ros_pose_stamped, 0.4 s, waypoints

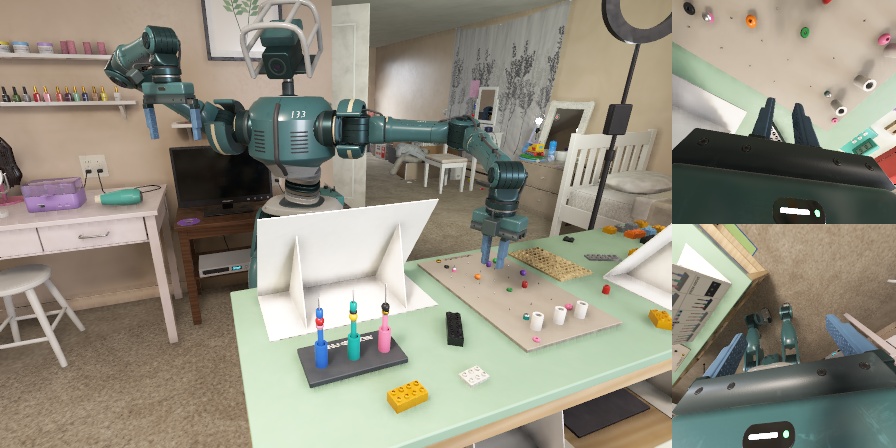R 377 -177 404, 0 0 -100, 0 -100 0, 110. L 347 608 121, 0 0 -100, 61 79 0, 25. Base. Camera 1187 414 504, -92 -21 -35, -22 98 -1
right_pose: {position: {x: 0.3767, y: -0.1773, z: 0.4039}, orientation: {x: -1.000, y: 0.000, z: 0.000, w: 0.001}}
right_gripper: {position: 0.1100}
left_pose: {position: {x: 0.3475, y: 0.6081, z: 0.1208}, orientation: {x: 0.321, y: 0.947, z: -0.001, w: 0.000}}
left_gripper: {position: 0.0254}
base: {forward: 0.0000, left: 0.0000, turn_left: 0.000}

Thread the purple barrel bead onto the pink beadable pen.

left_pose: {position: {x: 0.2322, y: 0.6351, z: 0.0826}, orientation: {x: 0.098, y: 0.995, z: 0.002, w: 0.000}}
base: {forward: -0.0001, left: 0.0001, turn_left: 0.000}
